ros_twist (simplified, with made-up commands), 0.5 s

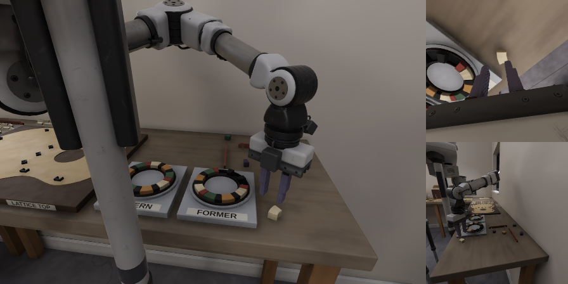R 196 -439 922, 0 0 -100, -76 -65 0, 29. Base. Camera -157 -253 1220, 89 -14 -44, -14 -99 2

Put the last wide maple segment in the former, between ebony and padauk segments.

twist: {linear: {x: -0.012, y: -0.015, z: -0.032}, angular: {x: 0.00, y: 0.00, z: -0.01}}
gripper: {position: 0.029}
cmd_vel: {linear: {x: 0.000, y: 0.000}, angular: {z: 0.000}}
